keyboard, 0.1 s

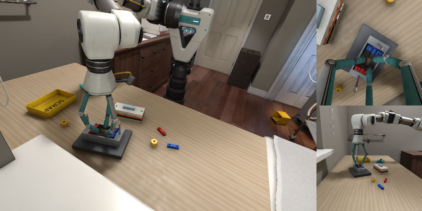R -126 372 386, -1 100 0, -15 0 -99, 23, tips 0 -18 200, 15 9 200, -15 9 200. Base. Camera 1214, 8 55 83, 99 -14 0

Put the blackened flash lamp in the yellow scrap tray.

> f1 x21 thumb 0 2 0 index -1 -1 0 middle 1 -1 0
